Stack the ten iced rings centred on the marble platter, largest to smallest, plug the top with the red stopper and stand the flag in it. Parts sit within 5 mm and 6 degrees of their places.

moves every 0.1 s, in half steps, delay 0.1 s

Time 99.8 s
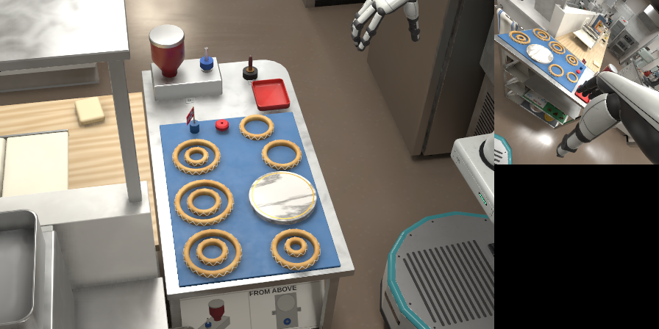C545 R601799671500600500403500476136t521485675i530648677m506649678r482650673l460647646e711743619

hold
B504501500
B515503500
B529507500
B542510500
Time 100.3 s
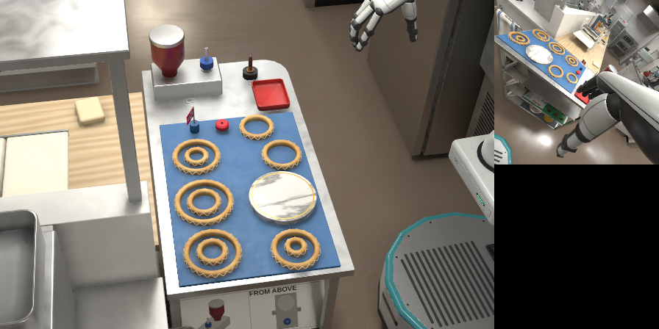C545 R596799669499600500403499476136t521484675i530648677m506649678r482650673l460647646e706743616

B552512500
B556512500
B556512500
B551511500
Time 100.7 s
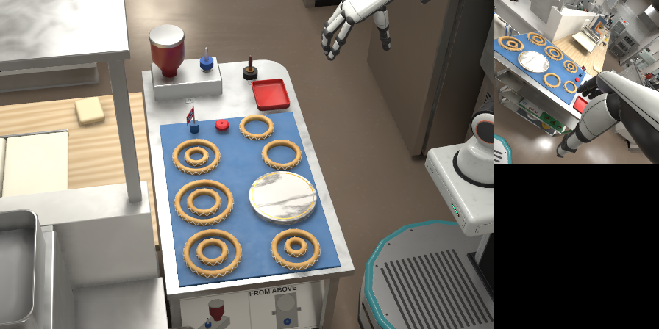C545 R574799658500600500403500476136t521484675i530648677m506649678r482650673l460647646e684743605

B543510500
B532507500
B519504500
hold
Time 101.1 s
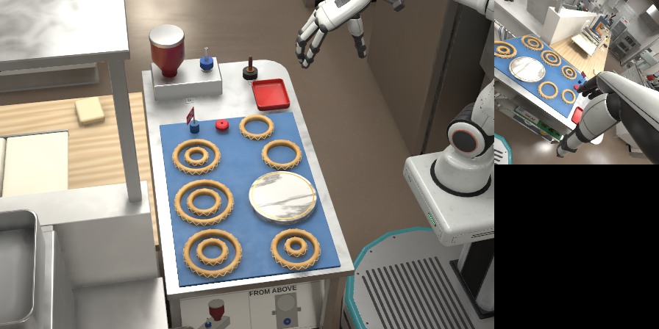C545 R560799651500600500403500476136t521484675i530648677m506649678r482650673l460647646e670743599

hold
hold
hold
hold
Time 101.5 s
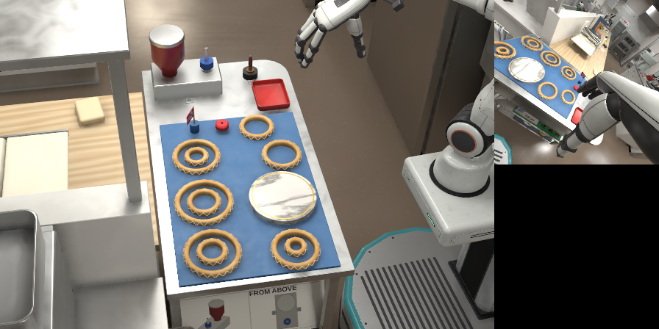C545 R561799651500600500403500476136t521484675i530648677m506649678r482650673l460647646e671743599

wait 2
Rt500499500i500502499
Rt500491497i500512495m500506497r500502499
Rt500479489i500523486m500514490r500509494l499506496
Rt501470480i500528479m500524482r500521486l498515489
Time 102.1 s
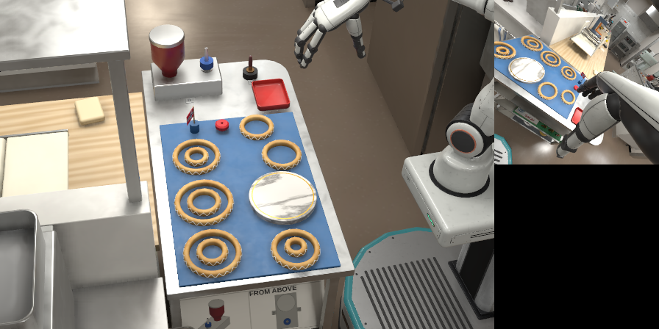C545 R561799651500600500403500476136t521480674i530656674m506652676r482651672l460647646e671743599

Rt501473478i500523479m500530475r500529477l497526478
Rt503483484i500513486r500529476l496527474
Rt498493492i500507490m500512488r500515485
Rt498498497m500503496r500506493
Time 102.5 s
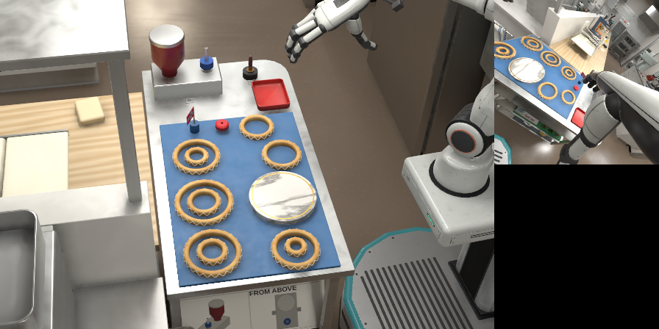C545 R561799651499600500403499476136t523448650i530682651m505684651r482684647l457674623e671743599

Ri500502497l499505494
R490500490t500505504i500494508m500494507r500493507l503494507
R470502469500498500500t501509508i500488512m500488512r500488512l504489513
R449504448500496500500t501512512i500488512m500488512r500488512l503490511
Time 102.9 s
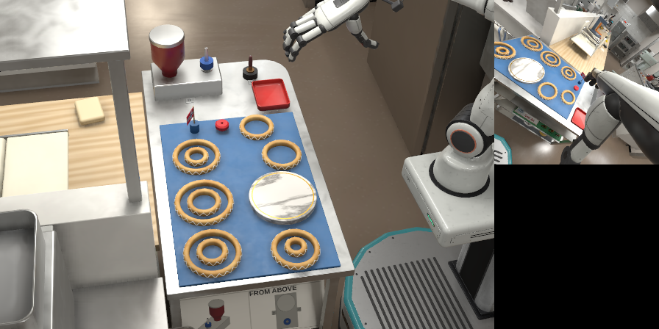C545 R559799650500600500403500476136t521450651i530681652m505682652r482682647l457675622e671742600

R434504434500494500500t500511510i500487512m500487512r500488511l502494506
R426508423501494502500t500510507i500496505m500495505r500495504l500496504
R421510419499494503500t500509505i500494505m500495505r500495504
R424512424499494505500t500502502i500497501m500499500r500496503
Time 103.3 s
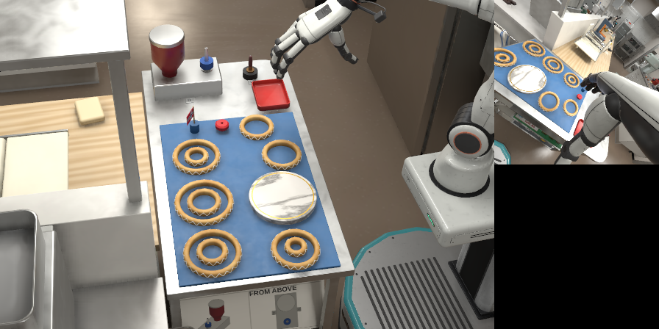C545 R545801635501600501404502472136t521464663i530668664m506669665r482669659l460663634e667741607

R421516423499492505500t500501501i500493503m500497501r500497503
R421520423498492504500t500496497i500498501m500497501
R423522427498492504500t500500498m500498502
R422526425499492505500t500501500i500502499m500501500
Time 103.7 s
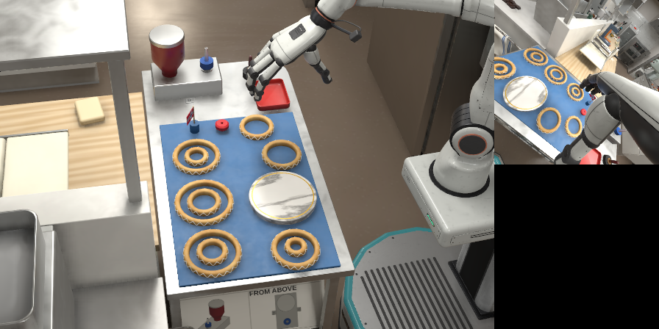C545 R528804618501600500406501467136t522465664i530663667m506666667r482666662l460663634e655740612

R422528425499492505500t500508504i500496502m500498501
R424530428498492504500t500501501i500501500m500500501
R424534433498492504500t500503501i500499501m500498501
R426538432498492504500t500498499i500502499m500501500
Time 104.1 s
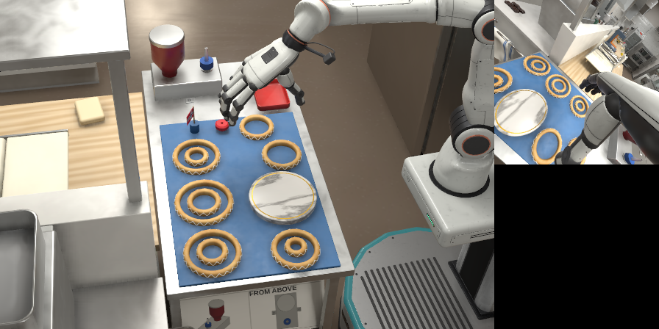C545 R509812601501600500408501461136t521469666i530664667m506665668r482666662l460663634e639742613

R425542430499492505500
R426544432499492505500
R429548437498494504500
R433556439498494504500
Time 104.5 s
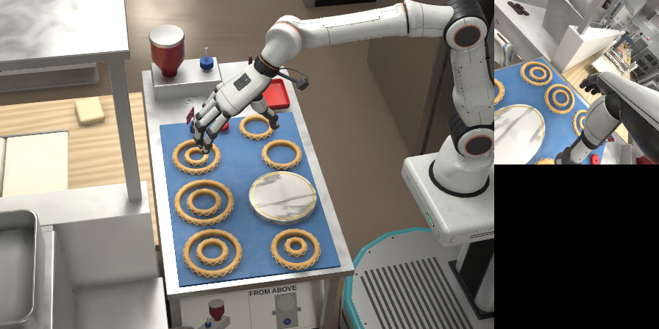C545 R495820587501600500410501456136t521469665i530664667m506666668r482666662l460663634e622746610

R437566442498494504500
R442572448498496504500
R452582456498498504500
R464582470499498505500
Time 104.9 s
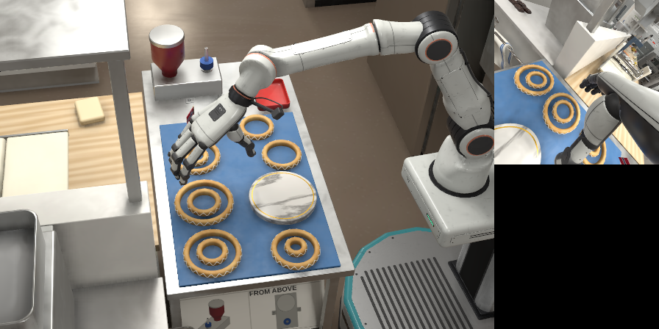C545 R480837574501600500412501452136t521469665i530664667m506666668r482666662l460663634e607754606

R480570481
R492546493
R500520500
R501504502
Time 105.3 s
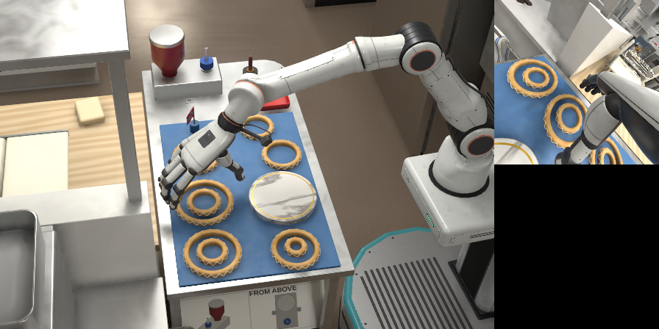C545 R477848571499600500412499452136t521469665i530664667m506666668r482666662l460663634e603757605

R501498502
hold
hold
hold
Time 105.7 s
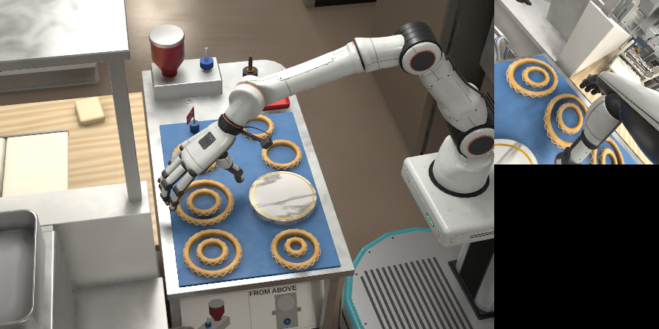C545 R477848571499600499412499452136t521469665i530664667m506666668r482666662l460663634e603757605

R504498502
hold
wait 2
R501500502
R501504502
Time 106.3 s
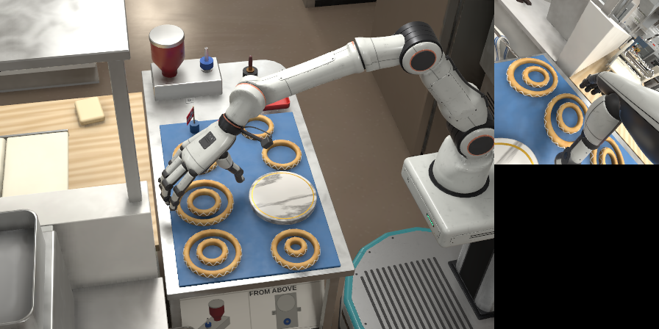C545 R477848571499600499412499452136t521469665i530664667m506666668r482666662l460663634e603757605

R502508503
R502510503
R499510503
R499508503
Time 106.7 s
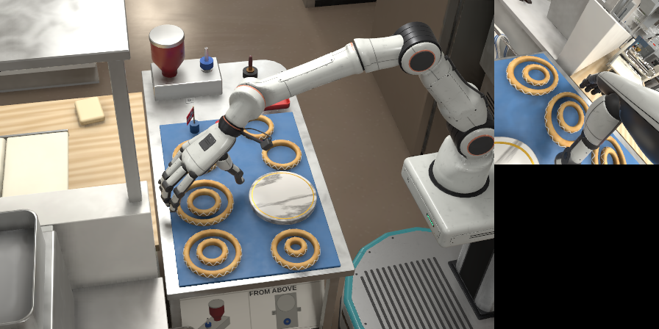C545 R477851572499600499412499452136t521469665i530664667m506666668r482666662l460663634e602758605

R499508503
R501508502
R501510502
R501510502
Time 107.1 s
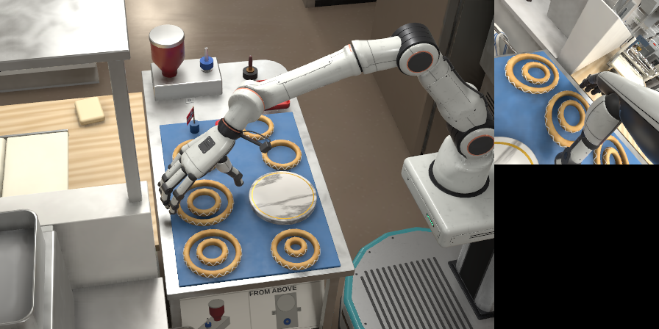C545 R476853572499600499412499452136t521469665i530664667m506666668r482666662l460663634e601758605

R501510502
R503508501
R503508501
R503510501
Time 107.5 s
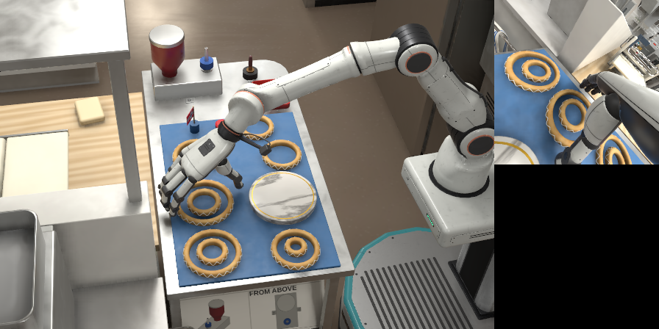C545 R476855572499600499412498452136t521469665i530664667m506666668r482666662l460663634e601759605

R503512501
R501510502
R501508502
R501508502
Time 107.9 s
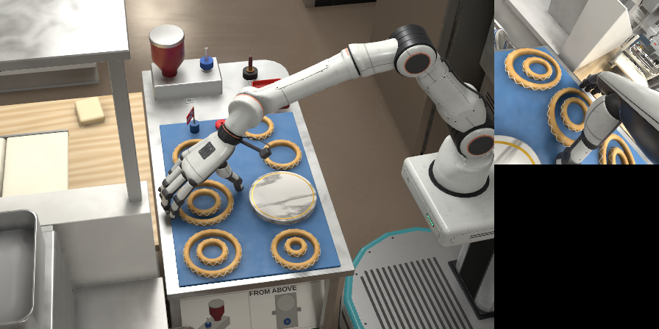C545 R476858572499600499412499452136t521469665i530664667m506666668r482666662l460663634e600759605

R503510501
R503510501
R503498501
hold
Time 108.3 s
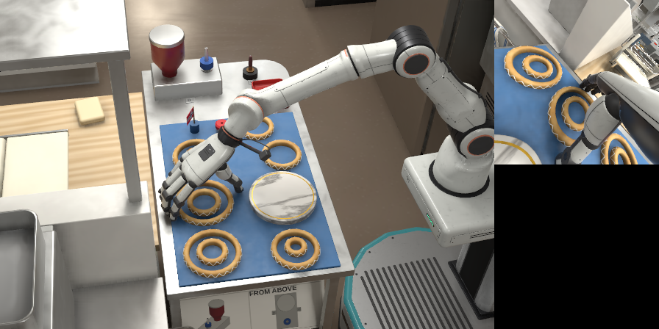C545 R476859572499600500412499452136t521468665i530664667m506666667r482666662l460663634e600760605

Rt501500500m500499500
hold
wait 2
R500494500t501501501i500500501m500499501r500499501l500498502
R497490499t500505504i500496504m500495504r500495504l500494505
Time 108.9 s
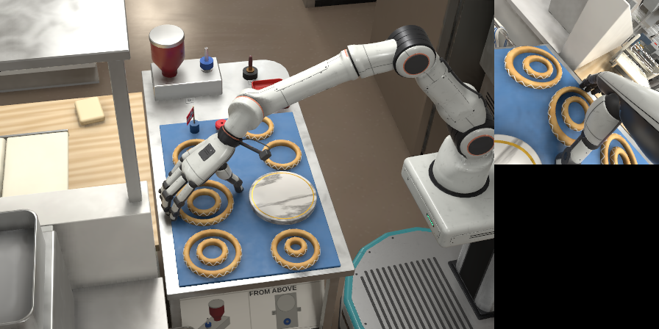C545 R476859572499600500412499452136t521468665i530665667m506665668r482666662l460662635e600760605

R496486500i500495504r500495504
R497486502500500500500i500493505m500495504r500494504l500494504
R498488501t500503501i500492504m500495503r500494504l500495504
R500492500i500492504m500495503r500494503l500495503
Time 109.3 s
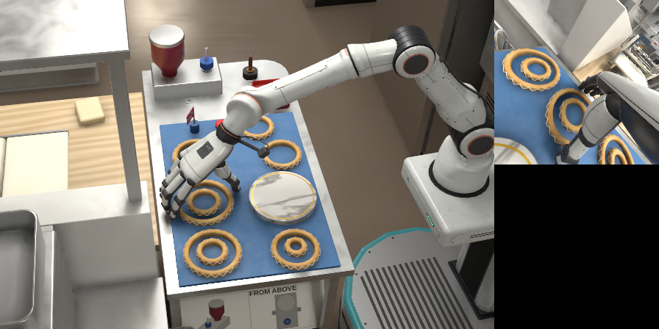C545 R475857572499600500412499452136t521474669i530656673m506658673r482658668l460654641e600760605

Rt500502501i500493504m500494503r500494503l500495504
Rt500502502m500495503r500495503l500495503
Rt500504503i500494503m500495503r500496503l500495503
Rt500505503i500493502m500495502r500496502l500496502
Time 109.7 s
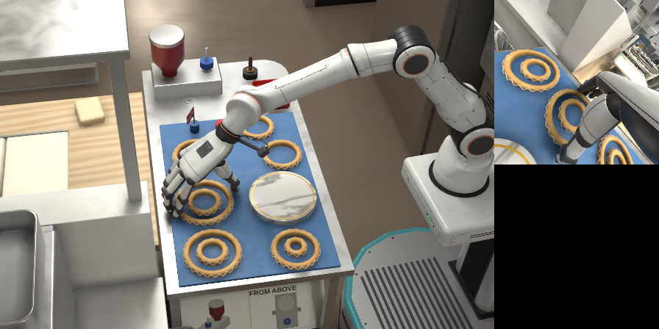C545 R475856572499600500412499452136t521477671i530650676m506652676r482652672l460648645e600760605

Rt500506503i500498500m500495501r500494501
Rt501503502i500502500m500495501r500494500
Rt501501500i500503499r500495500
Ri500503499m500494500r500495500
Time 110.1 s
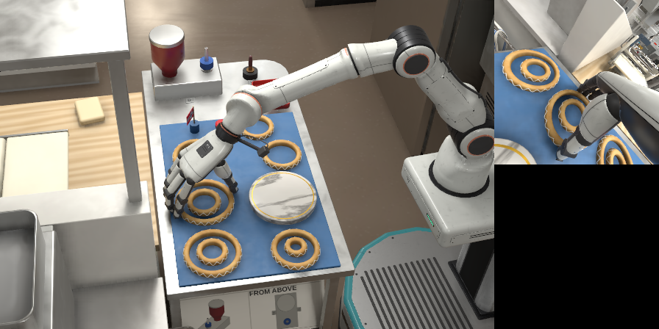C545 R475856572499600500412499452136t521479673i530650676m506648678r483645672l460645646e600760605

Rt500508502i500499500m500498500r500499500l500498502
Rt499516505i500495502m500496501
Rt499523506i500491502m500495501
Rt500522505i500492502m500493501
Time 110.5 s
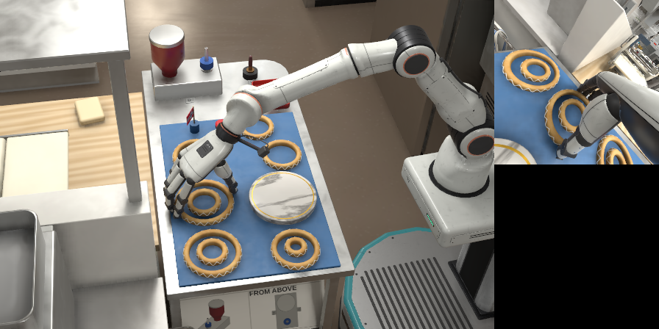C545 R475856572499600500412499452136t521483674i530648677m506648678r483644672l460644648e600760605

Rm500491501
Rt500518504i499492502
hold
hold
R504480502
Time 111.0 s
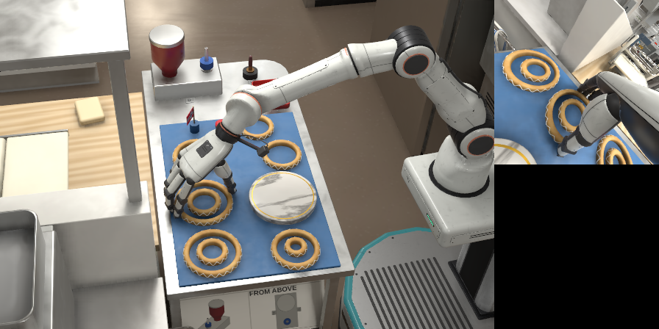C545 R475856572499600500412499452136t521485675i529648676m505648678r483644672l460643648e600760605

R511462503
R536450502
R566454503500498500500
R589462506500494500500
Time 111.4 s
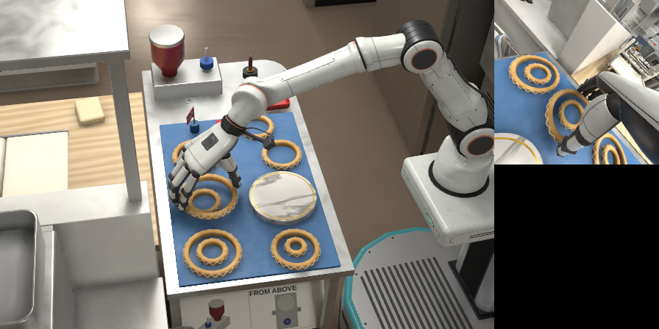C545 R485846573498600499413498451136t521485675i529648676m505648678r482644672l460643648e608754606

R602476508500494500500
R609490509499494498500
R611496508500492496500t499516504i500491503
R611504508500492496500
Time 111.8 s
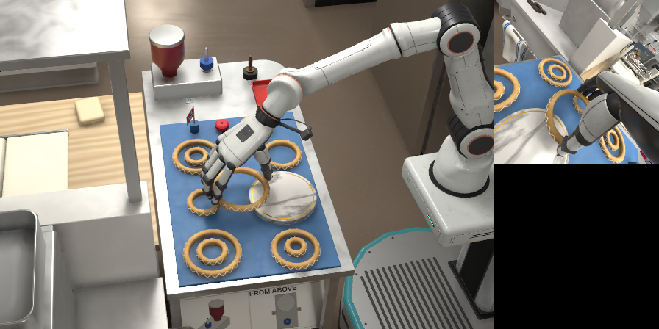C545 R506845574497600499415497447136t521485675i529648676m505648678r483644672l460643648e628744609

R608508507501494497500t499519505i500488504m501487501r500497500l501497501
R596518507
R572522505500496496500
R540526502
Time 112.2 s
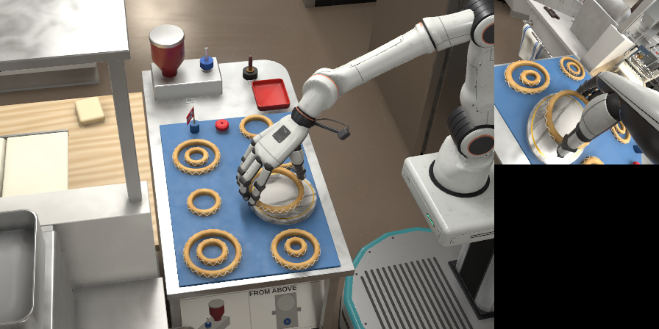C545 R525848576497600499417497445136t520484675i530646678m506646678r483641672l461640649e644741611

R515524503
R503516501501500497500
R501504502501500497500
hold
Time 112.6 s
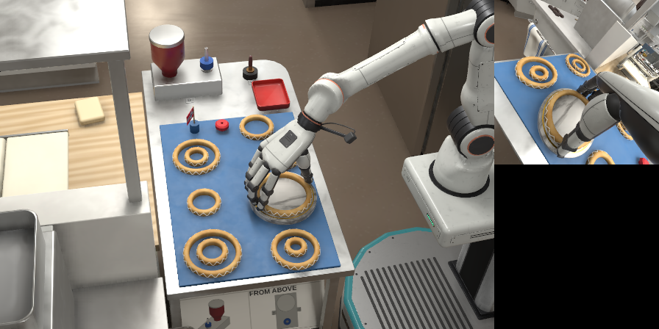C545 R527851576499600499417499445136t520484675i530646678m506646678r483641672l461640649e644741610

R501502502
Rt500515504i500493502m500492501r500499500l500499501
Rt500505502i500498501m500497501r500499500l500500501
Rt500499500i500501500m500501500r500501500l500501500
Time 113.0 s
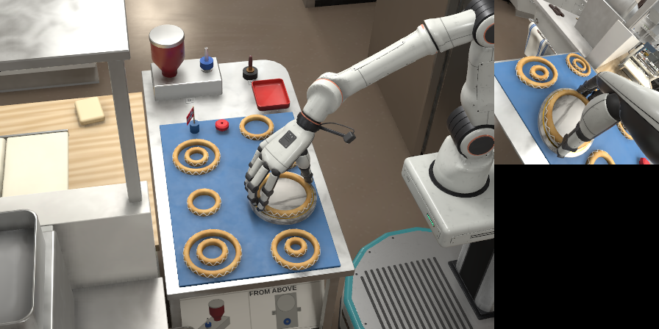C545 R527851576500600499417499444136t520484675i530647678m506646678r483641672l461640649e643741610

Rt500499500i500501500m500501500r500502500l500503498
Rt500499500i500501500m500502500r500503500l500505497
Rt500499500i500501500m500502500r500503500l500505497
Rt500496498i500505497m500505497r500508500l499508496
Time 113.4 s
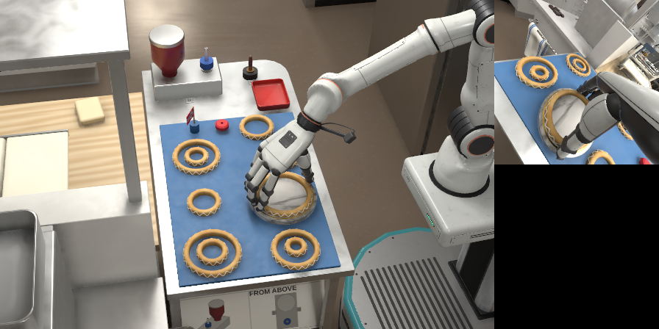C545 R527851576499600499417499444136t521480674i530649677m506650678r483644672l462641649e644741610

Rt500489494i499505496m500511494r500516494l499515491
Rt501492494i499514492m500510494l500513492
Rt501496497i500514492r500510495
Rt501501500i501507496r500504498l499506496
